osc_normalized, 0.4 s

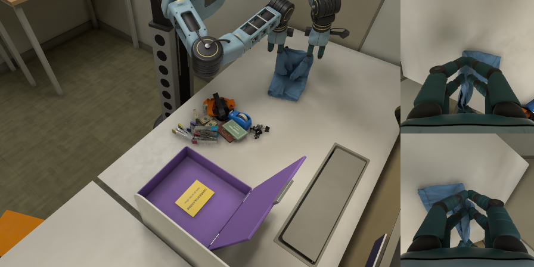R 402 -27 914, -2 43 -90, -15 89 43, 0, tips 19 -4 131, 19 6 133, -19 9 132, -19 -7 132. L 549 -15 923, 7 26 -96, 13 -96 -25, 0, tips 19 3 131, 19 -7 132, -19 -9 132, -19 7 130. Base. Camera 611 -1036 1563, -31 56 -77, 88 48 0

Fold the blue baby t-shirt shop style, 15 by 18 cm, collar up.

[-0.001, 0.002, -0.002, 0.007, -0.001, -0.002, 1.00, 0.000, 0.000, 0.000, 0.000, 0.000, 0.000, 0.000, 0.000, 0.000, 0.000, 0.000, 0.000, 0.001, 0.000, -0.003, 0.000, 0.000, 0.000, 1.00, 0.000, 0.000, 0.000, 0.000, 0.000, 0.000, 0.000, 0.000, 0.000, 0.000, 0.000, 0.000, 0.000, 0.000, 0.000]
